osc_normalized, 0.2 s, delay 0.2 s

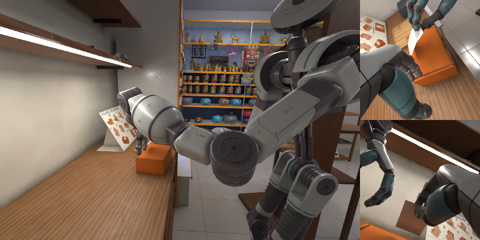R 647 -123 1023, 89 13 -43, 44 -5 90, 0, tips 21 53 151, 29 68 153, 6 68 154. L 718 44 1004, 0 17 -98, -6 98 17, 69, tips 21 -13 153, 30 -102 155, 6 -103 155. Base. Camera 528 796 1316, 1 -98 -22, -100 -2 3

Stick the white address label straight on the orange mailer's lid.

[0.000, 0.000, 0.000, 0.000, 0.000, 0.000, 0.99, 0.000, -0.008, 0.006, 0.001, -0.007, -0.002, 0.003, -0.010, -0.006, 0.000, 0.000, 0.000, 0.000, 0.000, 0.000, -0.16, 0.000, 0.000, 0.000, 0.000, 0.000, 0.000, 0.000, 0.000, 0.000, 0.000, 0.000, 0.000]
